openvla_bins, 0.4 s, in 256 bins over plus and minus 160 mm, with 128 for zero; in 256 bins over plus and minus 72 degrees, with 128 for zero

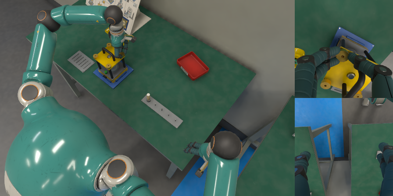R 202 223 740, 2 44 90, -76 -57 30, 126, tips 0 -75 146, 12 74 147, -12 74 147. L -125 -217 1031, 2 45 89, -29 86 -43, 13, tips 0 16 144, 12 -15 145, -12 -15 145. Base. Camera 968, -2 -46 -89

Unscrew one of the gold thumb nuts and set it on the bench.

128 128 128 128 128 128 255 128 128 128 128 128 128 128 128 128 129 128 129 126 90 54 0 128 129 129 128 128 128 128 128 128 128 128 128
